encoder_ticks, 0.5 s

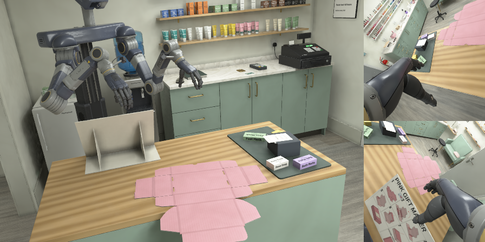R joints 50 61 -59 112 44 -104 43, 483 -227 1166, -8 3 -100, 99 -12 -8, 86, tips 15 -4 124, 21 97 126, 4 98 125, -12 98 122, -28 99 105. L joints -2 42 -3 97 -1 -103 5, 561 169 1149, 0 0 -100, -100 0 0, 96, tips 15 12 123, 21 -106 124, 4 -106 125, -13 -107 122, -28 -104 102. Torso joints 731. Base. Camera 1522 -1090 1555, -59 72 -35, 79 61 -8
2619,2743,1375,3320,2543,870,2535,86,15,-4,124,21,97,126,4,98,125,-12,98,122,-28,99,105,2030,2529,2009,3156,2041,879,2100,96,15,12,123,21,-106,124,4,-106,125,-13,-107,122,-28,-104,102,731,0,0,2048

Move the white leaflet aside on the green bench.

2628,2831,1341,3219,2648,811,2717,57,15,12,125,21,86,126,4,89,125,-12,91,122,-28,92,108,2030,2531,2008,3157,2041,877,2100,96,15,12,123,21,-106,124,4,-106,125,-13,-107,122,-28,-104,102,730,0,0,2048
